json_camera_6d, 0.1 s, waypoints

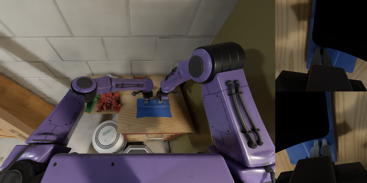R 179 77 741, -5 59 81, -1 -81 59, 8. L 67 77 742, 5 58 81, 0 81 -58, 8. Base. Head 0 54. Camera 1533, 0 -58 -81
{"right": {"position": [0.179, 0.077, 0.741], "rotation": [-0.999, -0.020, -0.043, -0.009, -0.808, 0.590], "gripper": 0.008}, "left": {"position": [0.067, 0.077, 0.742], "rotation": [0.999, -0.028, -0.044, -0.003, 0.814, -0.581], "gripper": 0.008}, "base": [0.000, 0.000, 0.000], "head": [-0.001, 0.949]}

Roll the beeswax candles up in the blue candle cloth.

{"right": {"position": [0.179, 0.062, 0.755], "rotation": [-0.999, -0.030, -0.042, 0.000, -0.812, 0.584], "gripper": 0.009}, "left": {"position": [0.067, 0.063, 0.754], "rotation": [0.999, -0.029, -0.045, -0.003, 0.813, -0.582], "gripper": 0.009}, "base": [0.000, 0.000, -0.001], "head": [-0.001, 0.946]}
